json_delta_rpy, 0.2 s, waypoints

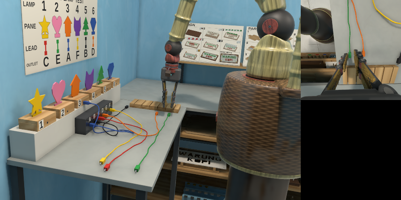R 444 -194 72, 1 0 -100, 100 4 1, 22. Base. Camera 206 1171 471, 23 -94 -27, -97 -25 6

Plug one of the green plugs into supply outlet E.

{"arm": {"position": {"x": -3.2, "y": -2.9, "z": -1.8}, "rotation": {"roll": 0.1, "pitch": -0.1, "yaw": -1.0}}}
